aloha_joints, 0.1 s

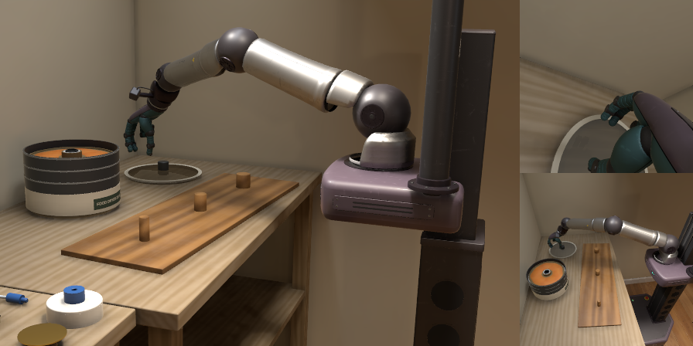R joints 11 72 -42 43 -125 -40 156, 761 -308 947, -1 0 -100, 92 -39 0, 55, tips 15 12 124, 24 82 125, 6 82 126, -10 40 66, -22 39 59. Torso joints 723. Base. Camera -122 1390 1344, 29 -93 -24, -95 -31 2
[0.194, 1.257, -0.725, 0.750, -2.178, -0.699, 2.723, 0.58, 0.015, 0.012, 0.124, 0.024, 0.082, 0.125, 0.006, 0.082, 0.126, -0.010, 0.040, 0.066, -0.022, 0.039, 0.059, 0.723, 0.000, 0.000, 0.000]

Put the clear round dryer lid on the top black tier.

[0.246, 1.189, -0.734, 0.757, -2.174, -0.769, 2.670, 0.57, 0.015, 0.011, 0.124, 0.024, 0.082, 0.125, 0.006, 0.082, 0.126, -0.010, 0.040, 0.066, -0.021, 0.039, 0.059, 0.723, 0.000, 0.000, 0.000]
